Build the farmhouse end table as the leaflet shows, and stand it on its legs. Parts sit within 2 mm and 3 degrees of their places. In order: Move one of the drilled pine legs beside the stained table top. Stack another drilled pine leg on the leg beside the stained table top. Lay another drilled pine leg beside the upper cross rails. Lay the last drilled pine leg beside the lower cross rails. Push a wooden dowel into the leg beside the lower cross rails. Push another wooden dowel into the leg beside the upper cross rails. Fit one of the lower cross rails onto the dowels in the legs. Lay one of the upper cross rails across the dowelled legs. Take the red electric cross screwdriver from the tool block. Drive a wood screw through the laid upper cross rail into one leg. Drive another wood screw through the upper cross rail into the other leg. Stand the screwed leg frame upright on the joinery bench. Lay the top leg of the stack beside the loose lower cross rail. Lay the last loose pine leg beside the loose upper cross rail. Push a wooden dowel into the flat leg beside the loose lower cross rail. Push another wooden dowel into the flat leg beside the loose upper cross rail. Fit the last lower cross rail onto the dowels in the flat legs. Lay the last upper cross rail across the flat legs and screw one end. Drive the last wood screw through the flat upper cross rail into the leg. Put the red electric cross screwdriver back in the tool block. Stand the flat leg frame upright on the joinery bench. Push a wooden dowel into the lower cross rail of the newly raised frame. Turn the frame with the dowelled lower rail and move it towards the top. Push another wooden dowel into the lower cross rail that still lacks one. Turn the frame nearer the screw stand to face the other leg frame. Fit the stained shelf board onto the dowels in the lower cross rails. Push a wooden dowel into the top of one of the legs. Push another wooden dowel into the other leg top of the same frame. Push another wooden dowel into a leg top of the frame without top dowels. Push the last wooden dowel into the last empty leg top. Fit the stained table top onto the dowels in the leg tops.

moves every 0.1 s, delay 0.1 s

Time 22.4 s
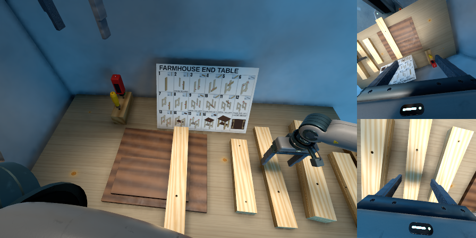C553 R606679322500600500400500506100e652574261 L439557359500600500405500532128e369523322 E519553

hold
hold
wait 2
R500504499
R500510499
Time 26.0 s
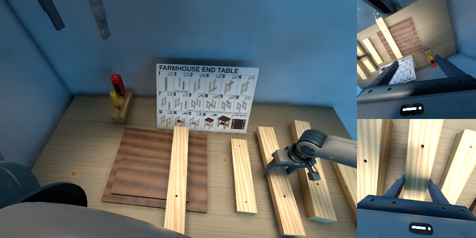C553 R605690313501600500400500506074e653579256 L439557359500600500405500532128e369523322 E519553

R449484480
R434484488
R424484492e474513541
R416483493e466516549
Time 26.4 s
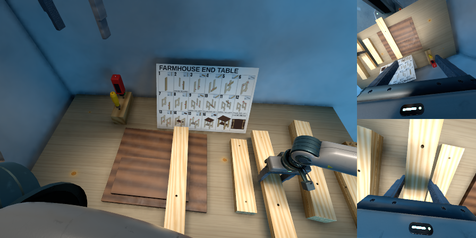C553 R590685306501600500400501507074e649582262 L439557359500600500405500532128e369523322 E519553

R414483493e459518553
R413483493e453520554
R413483494e447520555
R414484495e442519554
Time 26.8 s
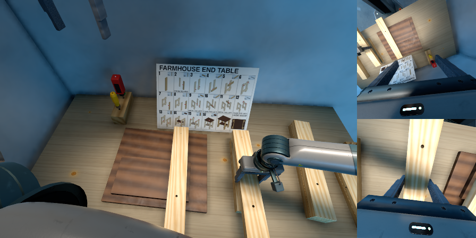C553 R563681304501600500400501507074e636588278 L439558359500600500405500532128e370523322 E519553

R415485498e437518552
R416487502e432517549
R417489508e428515546
R418491514e426512542
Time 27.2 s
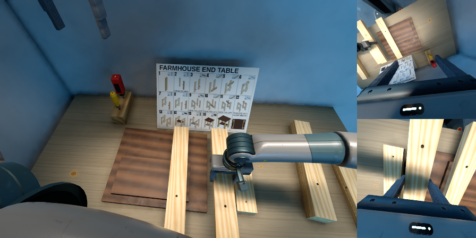C553 R537677304501600499400501507074e616593294 L439557359500600500405500532128e370523322 E519553

R420493520
R425495523
R433497523
R447503519502500501500
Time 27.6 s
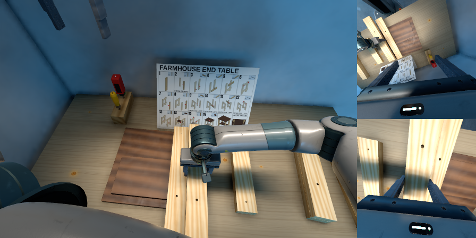C553 R513676310501600499400501506074e593596305 L439557359500600500405500532128e370523322 E519553

R462510513
R479515507
R490516503
R497511501
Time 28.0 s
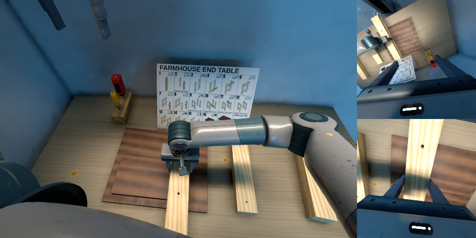C553 R501679315500600500400500506074e584599307 L440557359500600500405500532128e371523322 E519553

hold
hold
hold
hold
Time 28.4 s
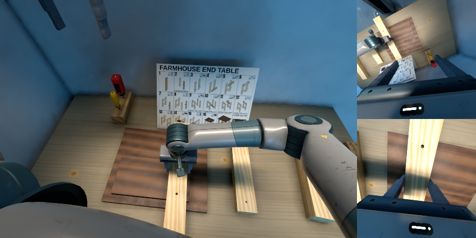C553 R500682315500600500400500506074e583600306 L440557359500600500405500532128e370523322 E519553

hold
R501499499499500500500
R501500499
R501502499
R500502499
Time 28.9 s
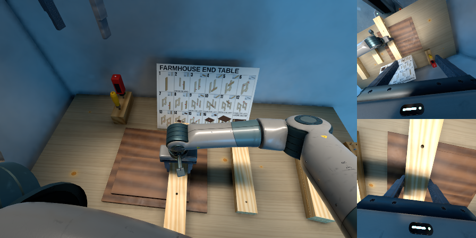C553 R500682315500600499400500506074e583600306 L440557359500600500405500532128e370523322 E519553

hold
hold
hold
R501500499500500500520
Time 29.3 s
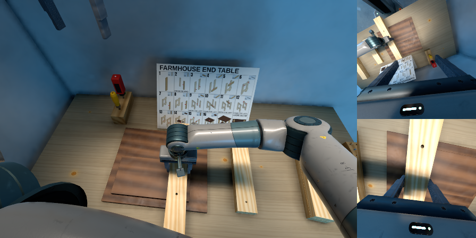C553 R500683315500600500400500506074e583600306 L440557359500600500405500532128e370523322 E519553

hold
hold
hold
R501498498
R501493498
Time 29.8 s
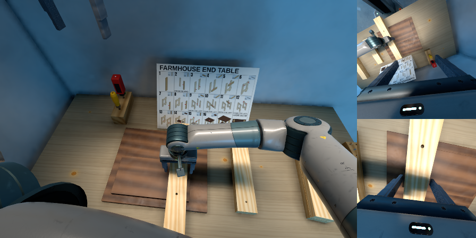C553 R500683315500600499400500506094e583600306 L440557359500600500405500532128e370523322 E519553

R501485499
R502474499500501500500
R505466500500503500506
R514467500500508500500
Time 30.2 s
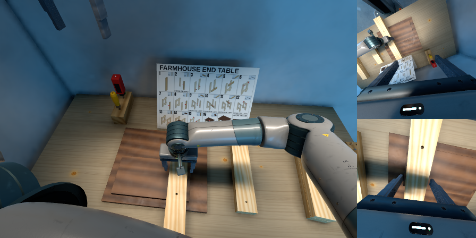C553 R501677315500600499400500507100e584597307 L440557359500600500405500532128e370523322 E519553

R525472501500515500500
R539478501500524500500
R550481503500531500500
R560481503500537500500
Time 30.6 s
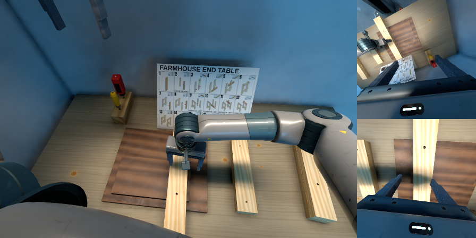C553 R510670316500600499404500528100e594594306 L440557359500600500405500532128e371523322 E519553

R565481504500541500500
R566483504500542500500
R565486504500541499500
R564490504500540499500
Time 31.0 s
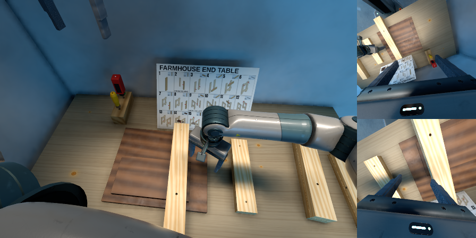C553 R530664318500600499425500566100e612592297 L439557359500600500405500532128e370523322 E519553

R563493503500539499500
R563497503500539500500
R562500503500539500500
R562503503500539500500
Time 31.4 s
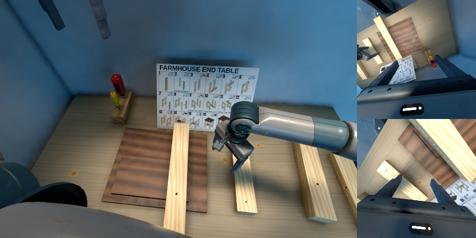C553 R549663319500600499459500591100e627591286 L439557359500600500405500532128e370523322 E519553

R563504503500539500500
R563504504500539499500
R563505504500539499500
R564505504501540499500
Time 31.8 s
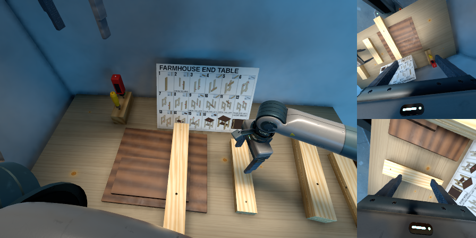C553 R568664321500600499500501600100e638591274 L439557359500600500405500532128e370523322 E519553

R567505504501542500500
R569505504501543500500
R571505504500544500500
R571505504500544500500
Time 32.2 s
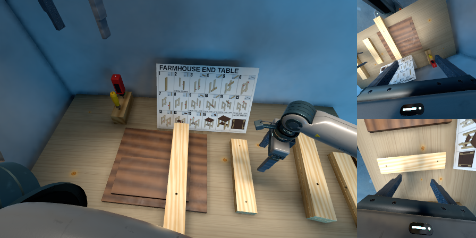C553 R589666323499600499544501590100e647590261 L439557359500600500405500532128e370523322 E519553

R571505505500544499500
R571505504500544499500
R570505505501544499500
R571505504501544499500
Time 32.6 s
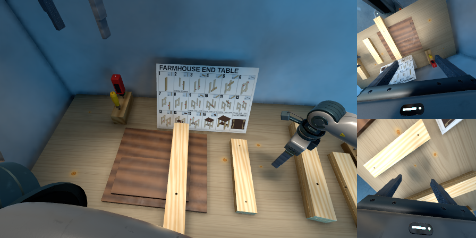C553 R611668325499600499580501559100e652589251 L439557359500600500405500532128e370523322 E519553

R571505504501544499500
R571505504501544499500
R569504505500543499500
R563504504500540500500
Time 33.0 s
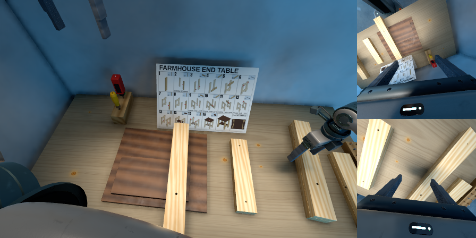C553 R633670327499600500599501516100e655588246 L439557359500600500405500532128e369523322 E519553

R555503503500535500500
R542503502501527499500
R529501501501518499500
R516501500501510499500
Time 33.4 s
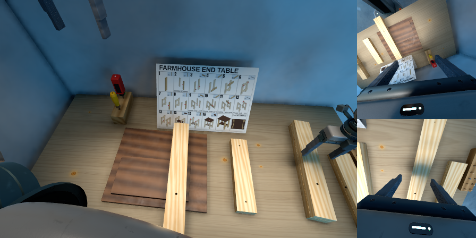C553 R647671328499600500599501483100e655587244 L439557359500600500405500532128e369523322 E519553

R508499500500505499500
hold
hold
R500499499
